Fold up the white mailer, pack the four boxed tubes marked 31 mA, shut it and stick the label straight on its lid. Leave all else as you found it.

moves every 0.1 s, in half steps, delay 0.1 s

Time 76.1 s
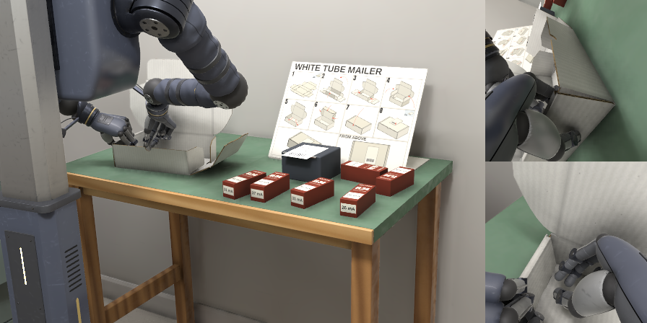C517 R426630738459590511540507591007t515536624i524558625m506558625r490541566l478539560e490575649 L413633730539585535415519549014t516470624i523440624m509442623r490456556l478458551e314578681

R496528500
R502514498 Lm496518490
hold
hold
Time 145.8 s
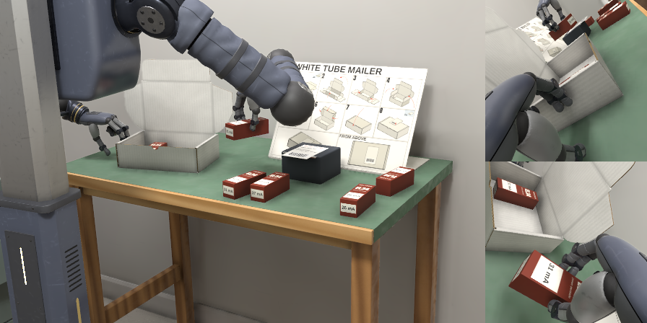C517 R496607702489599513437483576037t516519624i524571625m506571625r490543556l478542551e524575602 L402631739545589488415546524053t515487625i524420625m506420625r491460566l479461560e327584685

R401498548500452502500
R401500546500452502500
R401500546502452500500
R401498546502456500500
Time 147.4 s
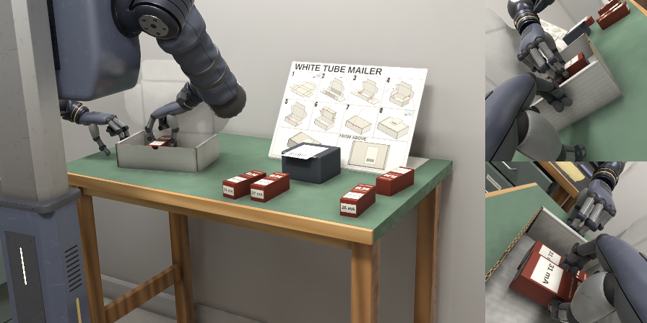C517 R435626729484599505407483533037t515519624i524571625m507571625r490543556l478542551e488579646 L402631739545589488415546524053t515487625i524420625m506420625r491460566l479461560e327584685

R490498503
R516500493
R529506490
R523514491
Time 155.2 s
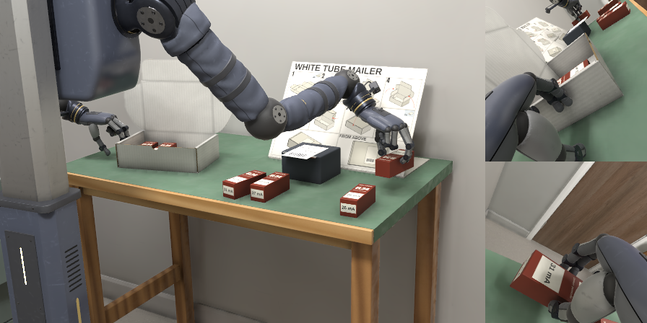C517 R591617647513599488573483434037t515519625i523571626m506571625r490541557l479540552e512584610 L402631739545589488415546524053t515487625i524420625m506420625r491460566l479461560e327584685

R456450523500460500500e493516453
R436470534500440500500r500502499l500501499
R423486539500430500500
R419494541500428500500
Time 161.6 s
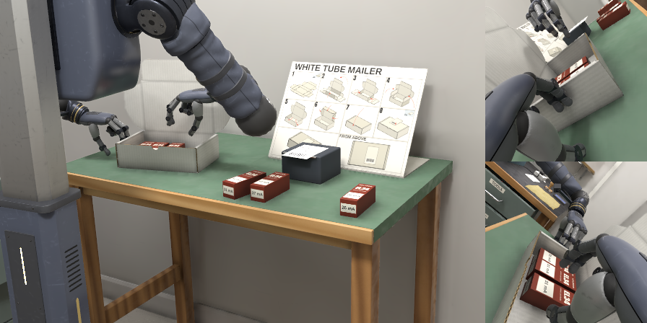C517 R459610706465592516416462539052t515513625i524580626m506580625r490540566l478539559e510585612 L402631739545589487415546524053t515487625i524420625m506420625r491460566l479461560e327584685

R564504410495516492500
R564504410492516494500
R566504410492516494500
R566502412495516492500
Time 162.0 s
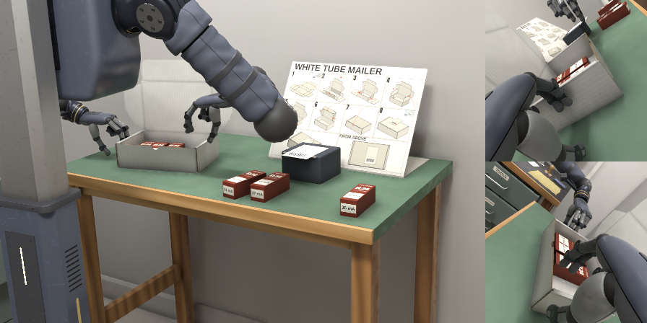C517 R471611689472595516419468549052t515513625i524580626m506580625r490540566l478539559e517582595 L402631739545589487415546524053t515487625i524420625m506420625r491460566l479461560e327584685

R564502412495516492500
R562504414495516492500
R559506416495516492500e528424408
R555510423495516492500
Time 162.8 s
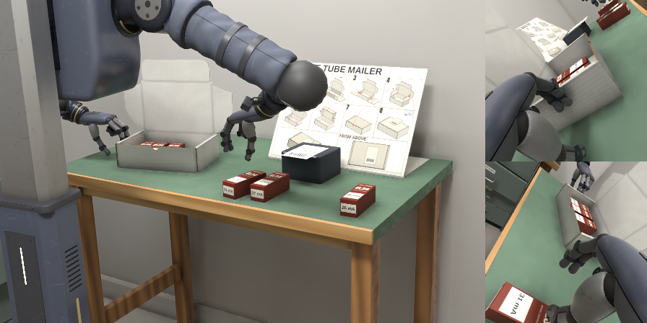C517 R495617656486598513430481568052t515513625i524580626m506580625r490540566l478539559e527558558 L402631739545589488415546524053t515487625i524420625m506420625r491460566l479461560e327584685

R502514500500502498500
R500502500
hold
hold
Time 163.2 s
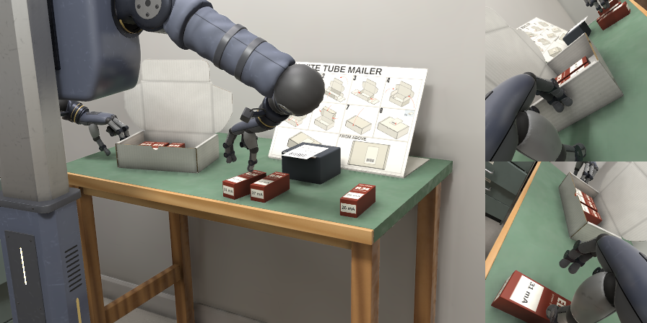C517 R496622655488598513431482570052t515513625i524580626m506580625r490540566l478539559e526559558 L402631739545589488415546524053t515487625i524420625m506420625r491460566l479461560e327584685

hold
R502512496500498500500
R504524494
R504526496
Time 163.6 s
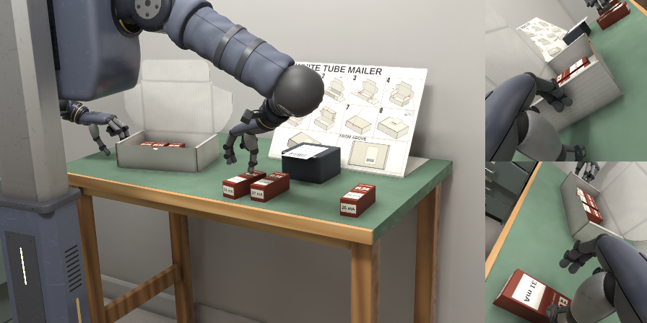C517 R497624654488598513430482569052t515513625i524580626m506580625r490540566l478539559e525561558 L402631739545589488415546524053t515487625i524420625m506420625r491460566l479461560e327584685

R502522498
R496518504
R494516506
R494528504
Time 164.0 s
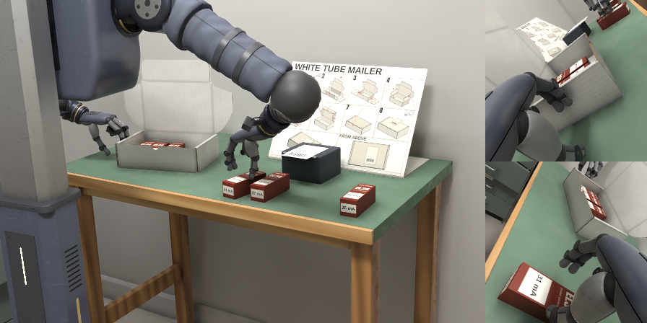C517 R496627655488598513430483570053t515512625i524580626m506580625r490540566l478539559e524562558 L402631739545589488415546524053t515487625i524420625m506420625r491460566l479461560e327584685

R496540502t500502500
R498540500
R498536502500498504500
hold
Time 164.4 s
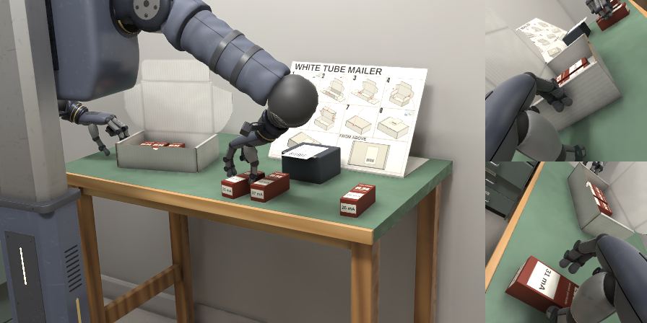C517 R496632654489599511430484570053t515512624i524580626m506580625r490540566l478539559e523564559 L402631738545589488415546524053t515487625i524420625m506420625r491460566l479461560e328584685

hold
hold
R498498498
R500500498
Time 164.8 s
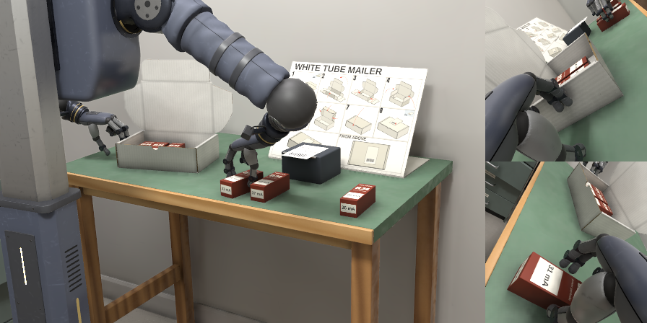C517 R496632655488599512430483569052t515514624i524580626m506580625r490540566l478539559e522566560 L402631739545589488415546524053t515487625i524420625m506420625r491460566l479461560e327584685

R498498498
hold
hold
hold
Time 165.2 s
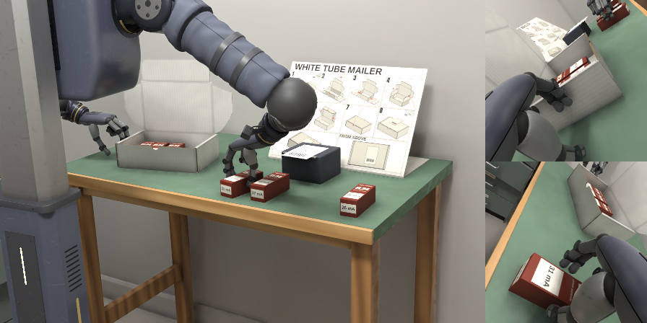C517 R495632655488598512430483569052t515514624i524580626m506580625r490540566l478539559e522566559 L402631739545589488415546524053t515487625i524420625m506420625r491460566l479461560e327584685

hold
R504500498t500505500i500495500m500495500
R504500496
R504500496i500495500m500495500
R504500496t500504500i500494500m500495500
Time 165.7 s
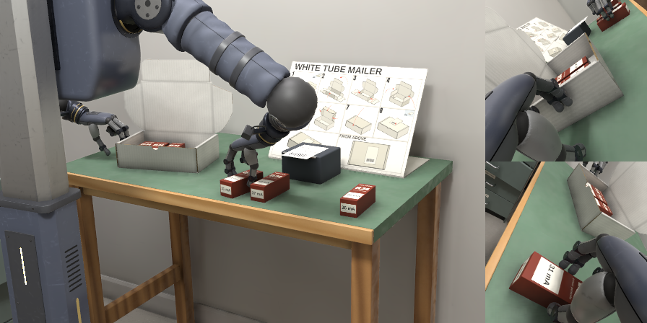C517 R496632654487598512430483569045t515517624i524576626m506577625r490540566l478539559e522565559 L402631739545589488415546524053t515487625i524420625m506420625r491460566l479461560e327584685

Rt500504500i500494500m500495500
Rt500504500i500497500m500495500
Rm500499499
Rt501508499i499496499m500497499r500500498l501500498
Rt501512497i499494498m500495498r500500497
Rl501500497
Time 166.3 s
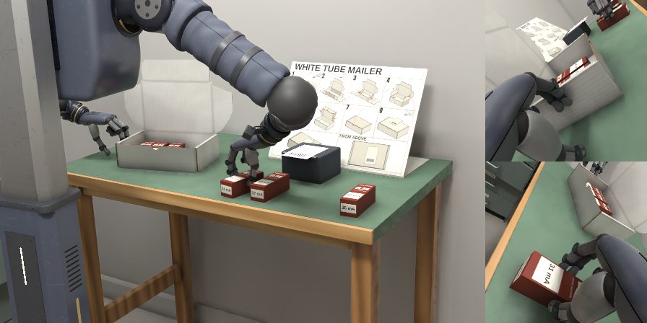C517 R497632654488598512430483569038t515519625i524572626m506573625r490540565l479539559e522565559 L402631739545589488415546524053t515487625i524420625m506420625r491460566l479461560e327584685

Rt501513498i499493499m500493499r500500497
R500500500m500494499r500500497l500500498
R502502500r500500497l500500498
R502502502
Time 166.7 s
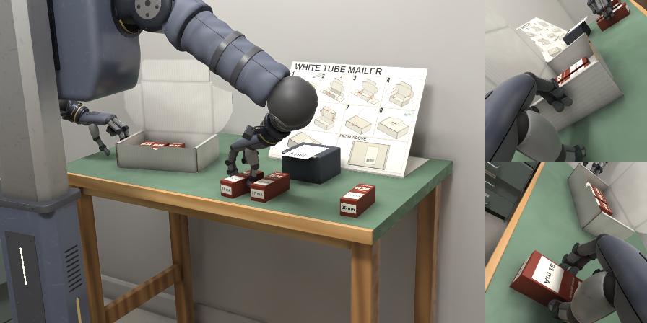C517 R497632654488598512430483569037t515520624i523572626m506572626r490540561l479540555e522565559 L402631739545589488415546524053t515487625i524420625m506420625r491460566l479461560e327584685

Rm500494498r500500497l500501498
hold
Rr500501498l500501498
hold
R502486500
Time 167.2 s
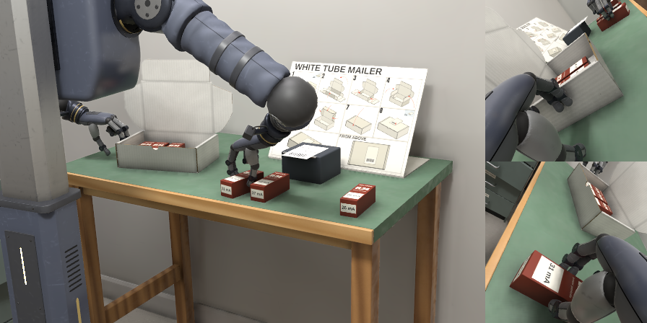C517 R497632654488599512430483569037t515520625i523572626m506572625r491540558l479541553e522565559 L402631739545589488415546524053t515487625i524420625m506420625r491460566l479461560e327584685

R502458500r499501499l500501499
R500432500
R498420500500496500500
R491418511500492500500r500501499l500500499
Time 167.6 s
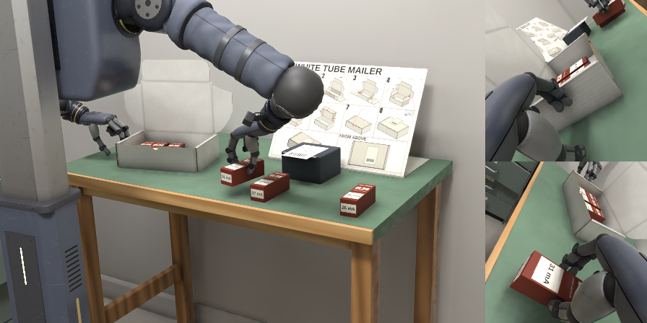C517 R497622654488599512430483569037t515520625i523572626m506572625r490541557l478542552e525560558 L402631739545589488415546524053t515487625i524420625m506420625r491460566l479461560e327584685

R482424531500488500500
R471444554500486502500
R457470577500484502500
R448490591500484500500
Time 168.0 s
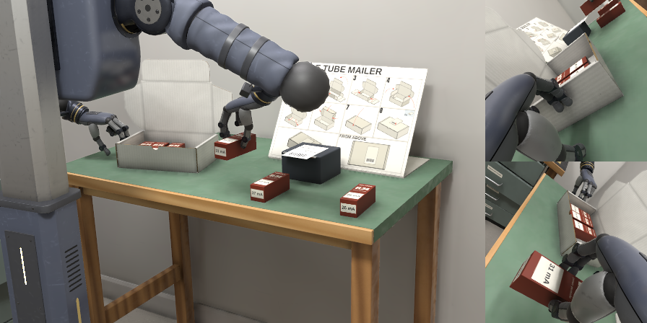C517 R491608665486598511423482561037t515520625i523572626m506572625r490542556l478542551e528564569 L402631739545589488415546524053t515487625i524420625m506420625r491460566l479461560e327584685

R446498597500484500500
R444498597500486500500
R444498595502486500500
R446498593502486500500
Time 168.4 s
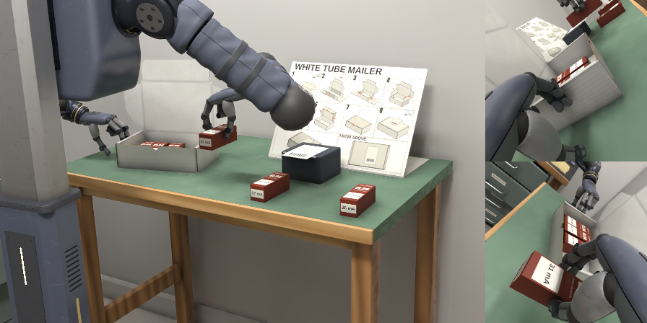C517 R480608683485599509417483553037t515520625i523572626m506572625r490542556l478542551e524574589 L402631739545589488415546524053t515487625i524420625m506420625r491460566l479461560e327584685

R446500593502484500500
R444500595500484500500
R444498595500486500500
R446504593502486500500
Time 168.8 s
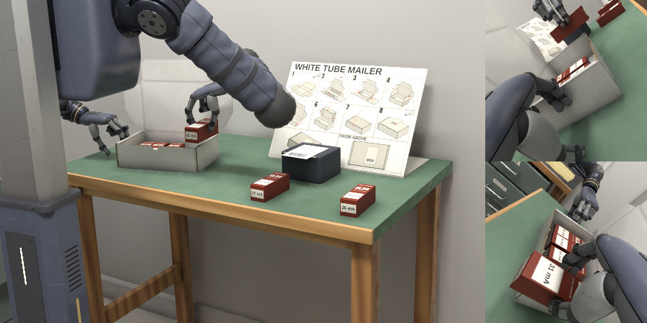C517 R468608703484598507411483543037t515520625i523572626m506572625r490542556l478542551e517579614 L402631739545589488415546524053t515487625i524420625m506420625r491460566l479461560e327584685

R450514587502486500500
R460536570502488500500
R475560543
R489574517502498500500
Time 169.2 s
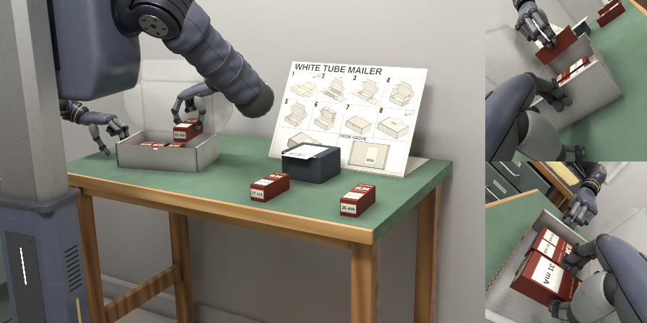C517 R458613720483598505408482534037t515520625i523572626m506572625r490542556l478542551e506577634 L402631739545589488415546524053t515487625i524420625m506420625r491460566l479461560e327584685

R498574504
R500564500
R502556498
R500538500
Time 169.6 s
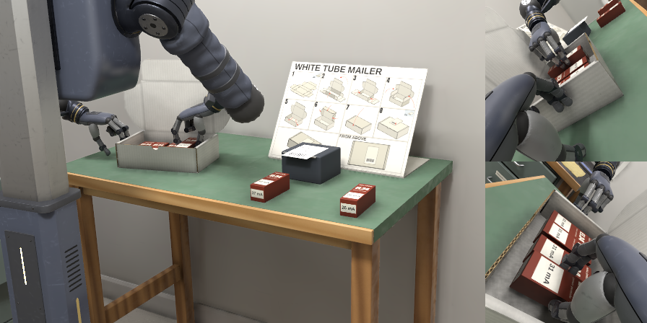C517 R458628721483598506408482534037t515520625i523572626m506572625r490542556l478542551e500580636 L402631739545589488415546524053t515487625i524420625m506420625r491460566l479461560e327584685

R500518498
Rt500513497i500494498m499496499r500501500
hold
hold
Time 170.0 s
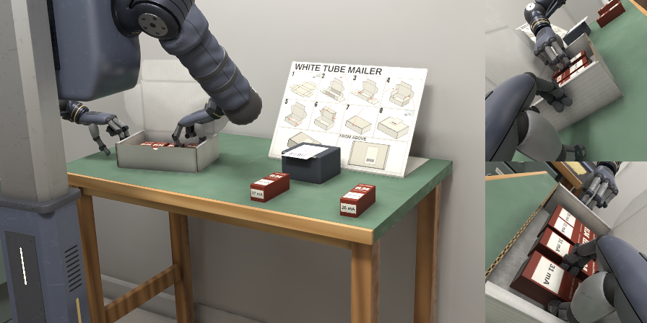C517 R458631721483598507408481533037t515519624i524571625m506571625r490543556l478542551e498582636 L402631739545589488415546524053t515487625i524420625m506420625r491460566l479461560e327584685

R500504500497500492500t500507499i500497500m500498500
R502504500495500488500t501500500i500500501m501500500r500499500
Rt500499500i500502500m500502500
R500506498496500496500t500498500i499503500m500503500
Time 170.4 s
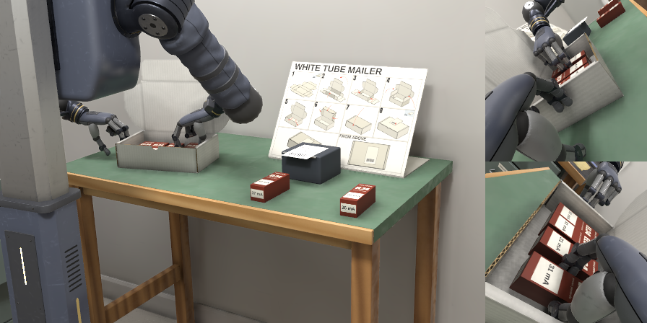C517 R458631721487599505407486534039t515518625i524572626m507572625r490542556l478542551e499581636 L402631739545589488415546524053t515487625i524420625m506420625r491460566l479461560e327584685

R500506498t500497500i499504500m500504500 Lm501499500
hold
Ri500502500m500505501
Lm500498500
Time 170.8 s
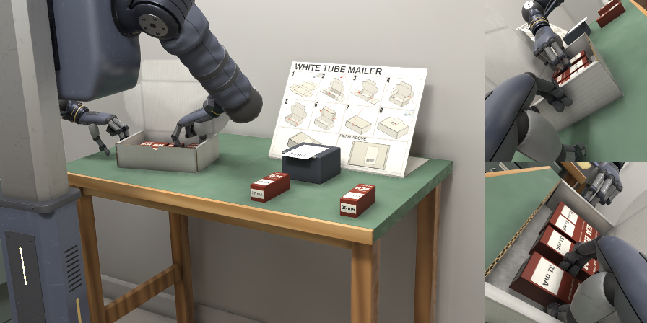C517 R458631721487599505407486534044t515516625i523576626m506573624r490542556l478542551e499581637 L402631739545589488415546524052t515487625i524420625m507420625r491460566l479461560e327584685

R500496498m500506502e502490500 L500492500e500488502
R500484500t500498500e502476500 L500478500e500476502
R500474500m500506501e500470502 L502470500e502470502
R500476500t500499500i500501500m500501500r500500501l500500501e500476500 L500478498e502476502
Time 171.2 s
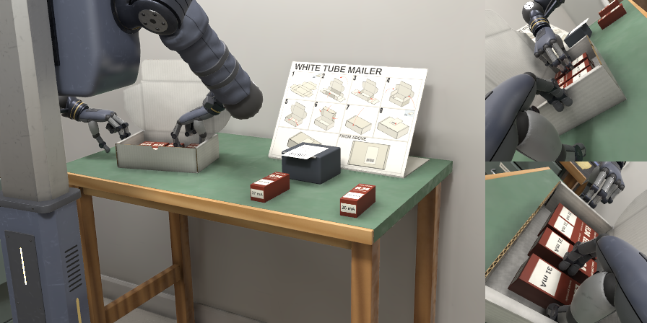C517 R458629721488599504407487534048t515514625i523576626m506578626r490542556l478542551e499578637 L402628739545589487415546524053t515487625i524420625m507419625r491460566l479461560e327582686

Rt500502500m500498500r500500503l500499503 Lm500501500
R500498500r500499504l501497504 L500500500
Rr500498507l501499504
Rr500499505
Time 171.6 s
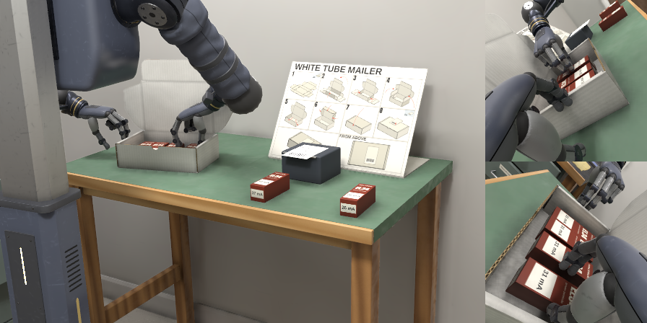C517 R458627721488599504407487534046t515515625i523577626m506577626r490541560l478539554e499575637 L402626739545589487415546524053t515487625i524420625m507419625r491460566l479461560e327579686

Rt500501500r500500504l500500502
R500492498r500500502l500500502 L498488500t500494500i500507500m500507500
R500474500r500500502 L492462501t500488500i500512500m500512500
R500456500l500500502 L488438503t500488500i500512500m500512500
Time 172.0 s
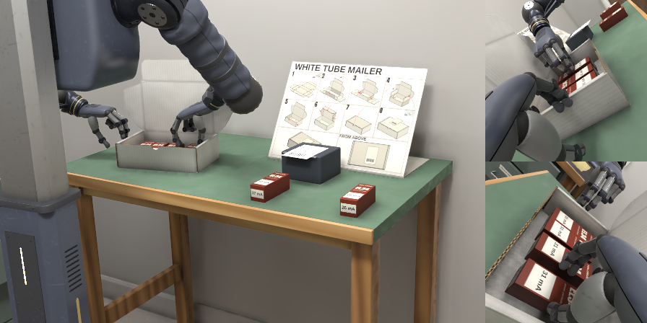C517 R458624721488599504407487534045t515516625i523577626m506576626r490540565l478540557e500575637 L401622739545589488415546524041t515482625i524426626m507426625r491460566l479461560e326578686

R500446498 L492426503498496500500t500495500i500501500m500501500
R504442494500504500500 L500422502498484502500t501488497i499507498m499506498r499500499l500500498
R513440491498510502500l501500501 L510422501498464506500t500496500i500504500m500504500r499500500l500500499
R523438485494520504500 L520420501496450508500t501489497i500507499m500507498r500500499
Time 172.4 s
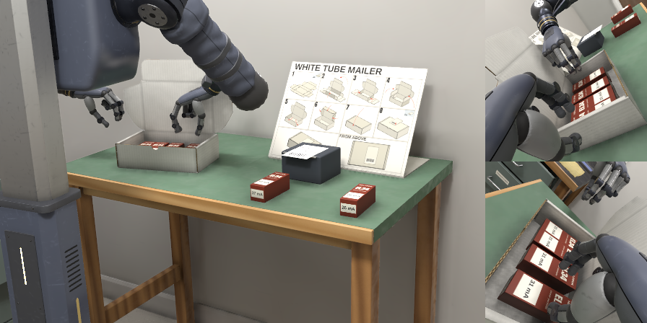C517 R459612720488599504408487537045t515516625i523577626m506576626r490540566l478539559e504573635 L401606740544590492411544512021t516470623i523434625m506434624r490460565l479461559e317574683

R533440480486540507500 L524418500496444508500t499503501i501499501m500499501r500500501l500500501
R540444474481556511500 L528418500496444508500t500495499i500503500m500503500r500499500l501500500
R546450471481562513500 L530416500496446506500t499505502i500499501m500499502r500500501l500500501
R548452469481562513500 L532416500496446506500m500500501
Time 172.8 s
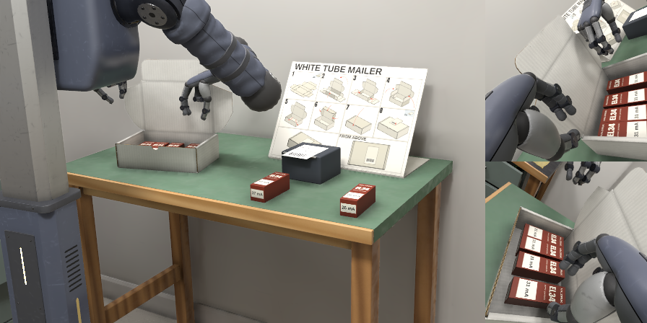C517 R466601716483599499424488564045t515516625i523577626m506576626r490540566l479540559e510573629 L405591741539592505410539479017t515468623i524436625m506436625r490460566l479461559e310569681

R548454469479562513500 L530416500496444506500i500498500e513496521
R548454471479564513500 L530416502496444508500e544520531
R550454471479564511500 L530416504496442508500
R551452481479562511500 L534420508496442508500
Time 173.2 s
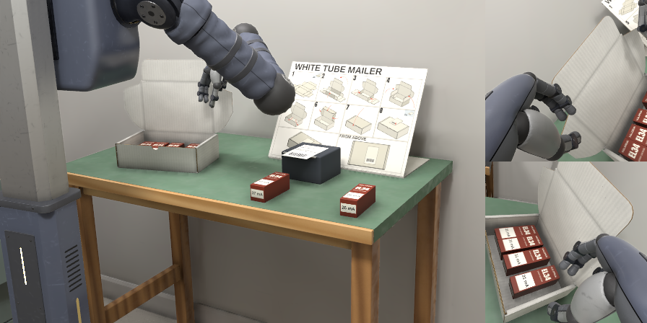C517 R476591709473596495463494593045t515516625i523577626m506576626r490540566l479540559e517572618 L412573741529594516424533444022t515472625i524435625m506435626r490460566l478461560e312568686

R552454497479562513500 L543428511496442508500
R549458521479562513500 L557442516496442508500
R539468543479562513500 L573468519496444508500
R531478556479564511500 L581490519497452508500
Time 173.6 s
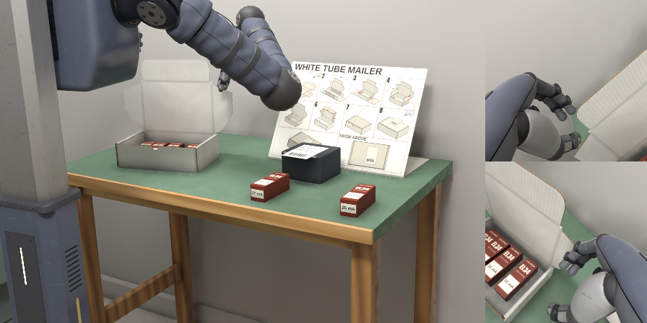C517 R486581710462592496508507599045t515516625i523577626m506576626r490540566l479540559e520570616 L422559744516596523453528416022t515472625i524435625m506435626r490460566l478461560e336571701

R524486560479564511500 L577502517500474506500
R520488561481562511500 L561514514500492502500
R516488559481562511500 L539532511
R511488547483554509500 L522544507
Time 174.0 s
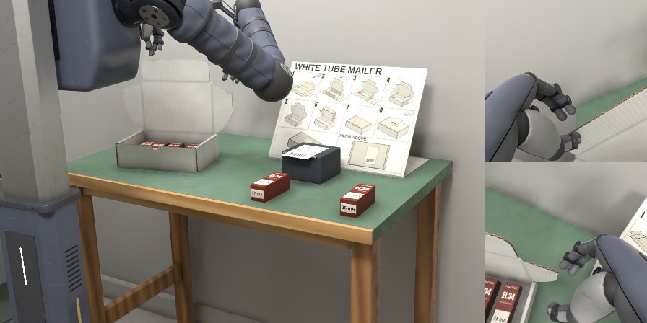C517 R492578723454588503550524583045t515516625i523577626m506576626r490540566l479540559e516567629 L437561747509597524467526409022t515472625i524435625m506435626r490460566l478461560e359569707

R504494524492530503500 L510548503
R502498506498508500500 L504540500
R502500498 L500520498
hold
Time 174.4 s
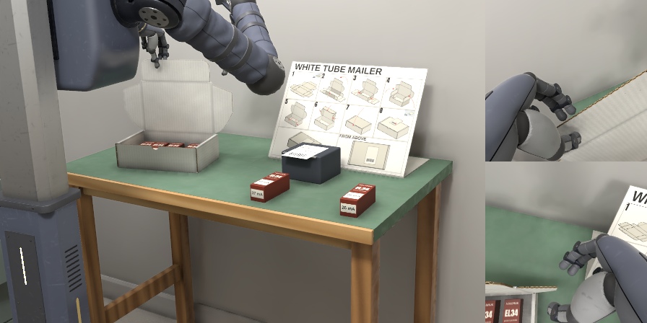C517 R493577728452587507564530570045t515516625i523577626m506576626r490540566l479540559e512565636 L439570748509597524467526409022t515472625i524435625m506435626r490460566l478461560e359573704

hold
hold
hold
L500500500504500498500t500496500i500502500m500503500
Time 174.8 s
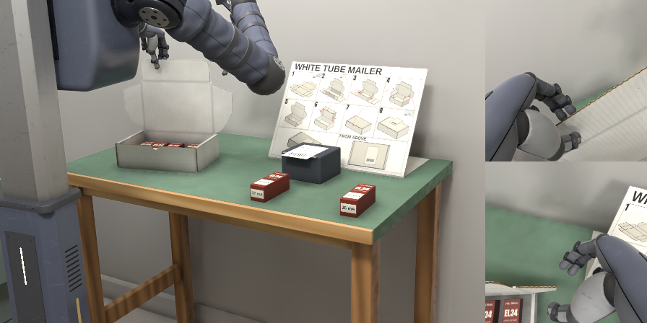C517 R493577728452587506564530570045t515516625i523577626m506576626r490540566l479540559e513565636 L438570748509597524467526409022t515472625i524435625m506435626r490460566l478461560e359573704

L500500498508500497500t500493500i500505500m500506500
L500502496510500497500
L498502496512500497500t500494500i500505500m500506500
L498502496516500493500t500494500i500505500m500506500
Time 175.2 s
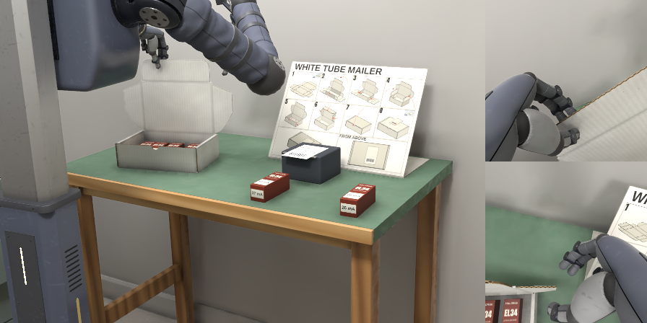C517 R493577728452587506564530571045t515516625i523577626m506576626r490540566l479540559e513565636 L439570748511595530467532411011t515465625i524439625m506441626r490460566l478461560e357574702

L496502494521500491500t500494500i500505500m500506500
L495504488527500490500t500494499i500505500m500506499
L493506482533500488500t500498499i500505500m500501499
L490512473535500488500t500496499i500501500m500503499e452520465
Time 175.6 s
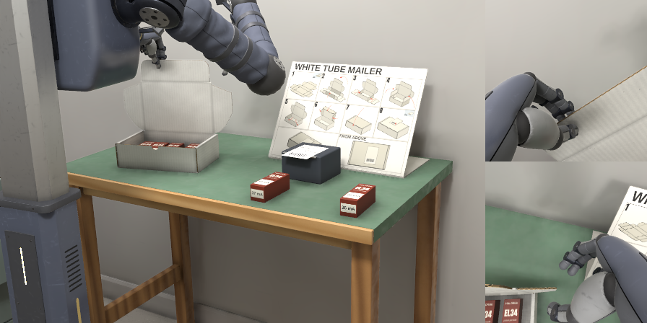C517 R493577728452587506564530571045t515516625i523577626m506576626r490540566l479540559e513565636 L438570746518585549471552420002t515461625i524444626m507445626r490460566l478461560e349579697

L488518469535500488500t501491497i499503498m499505497r500500499l501500499
L486524467535500486500t501486495i498506497m499508496r500500497l501500497
L486532467535500486500t501485494i498509496m499510495
L488542469531500490500t501487495i498510496m499511495r500500497l501500497
